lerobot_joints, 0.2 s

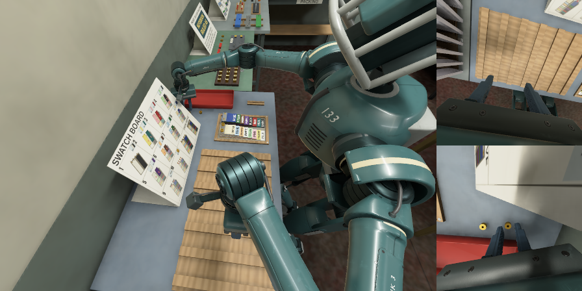R joints 82 30 -87 48 -94 85 89, 616 -289 845, 0 0 -100, 94 34 0, 24. L joints 95 72 -69 126 -73 110 57, 329 290 1031, -1 0 -100, -1 -100 0, 66. Torso joints 342. Base. Camera 331 442 1515, 12 -60 -79, -99 -12 -5
{"right_j1.pos": 82.3, "right_j2.pos": 29.8, "right_j3.pos": -86.8, "right_j4.pos": 48.3, "right_j5.pos": -94.3, "right_j6.pos": 85.2, "right_j7.pos": 88.8, "right_grip.pos": 22, "left_j1.pos": 94.9, "left_j2.pos": 71.6, "left_j3.pos": -69.1, "left_j4.pos": 126.2, "left_j5.pos": -72.6, "left_j6.pos": 109.6, "left_j7.pos": 57.3, "left_grip.pos": 60, "t1.pos": 341.8, "forward.pos": 0.0, "left.pos": 0.0, "turn_left.pos": 0.0}

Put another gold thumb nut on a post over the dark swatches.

{"right_j1.pos": 82.0, "right_j2.pos": 29.9, "right_j3.pos": -86.9, "right_j4.pos": 48.4, "right_j5.pos": -94.3, "right_j6.pos": 84.9, "right_j7.pos": 88.8, "right_grip.pos": 22, "left_j1.pos": 94.9, "left_j2.pos": 71.6, "left_j3.pos": -69.1, "left_j4.pos": 126.2, "left_j5.pos": -72.6, "left_j6.pos": 109.6, "left_j7.pos": 57.3, "left_grip.pos": 60, "t1.pos": 341.7, "forward.pos": 0.0, "left.pos": -0.1, "turn_left.pos": 0.0}
